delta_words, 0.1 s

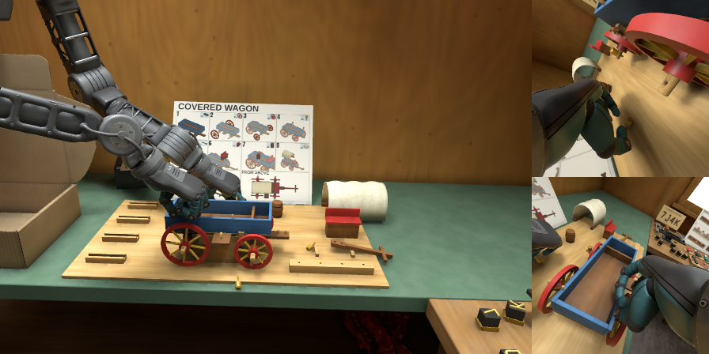R -150 377 700, -1 98 18, 100 1 -2, 0, tips 16 42 105, 23 49 107, 7 45 63, -10 43 56. L -90 460 924, 8 91 40, -98 0 19, 10, tips 17 -29 106, 18 -65 108, 6 -44 74, -10 -40 66. Base. Camera 1308, 1 37 93, 100 -3 0

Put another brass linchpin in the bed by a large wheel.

R left 3 down 5 away 3 tipaway 0t503507496i497494496m500500500r500500500 L down 12 tipaway 0 open 1t500500500i500500500m500500500r500500500
